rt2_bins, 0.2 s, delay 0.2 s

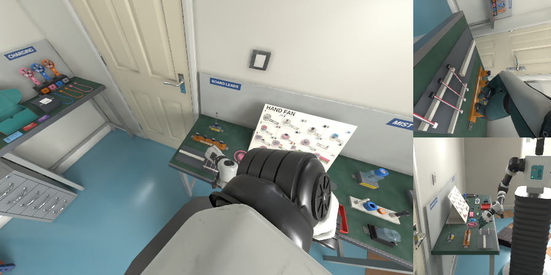R 277 -394 859, 21 -62 -76, 98 16 14, 1, tips 15 35 124, 16 59 125, 7 43 75, -10 40 66, -21 39 60. Base. Head -48 52. Camera 39 -60 1540, 41 -46 -79, -74 -67 0

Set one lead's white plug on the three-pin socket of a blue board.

0 120 132 121 107 128 140 251 128 128 128 128 128 128 128 128 128 128 128 128 128 128 128 128 128 128 128 128
